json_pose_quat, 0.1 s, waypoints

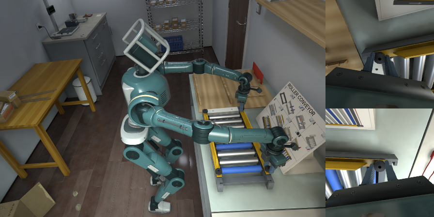R 600 -427 90, 0 1 -100, 27 -96 -1, 29. L 599 29 88, 0 0 -100, -42 -91 0, 29. Base. Camera 224 -1063 972, -9 79 -61, 99 2 -12
{"right": {"position": [0.600, -0.427, 0.090], "rotation": [0.003, -0.991, -0.136, -0.001], "gripper": 0.029}, "left": {"position": [0.599, 0.029, 0.088], "rotation": [0.001, -0.976, 0.217, -0.002], "gripper": 0.029}, "base": [0.000, 0.000, 0.000]}

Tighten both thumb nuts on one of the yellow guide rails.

{"right": {"position": [0.599, -0.427, 0.089], "rotation": [0.001, -0.976, 0.219, 0.002], "gripper": 0.020}, "left": {"position": [0.598, 0.029, 0.088], "rotation": [0.000, -0.838, 0.546, 0.003], "gripper": 0.020}}
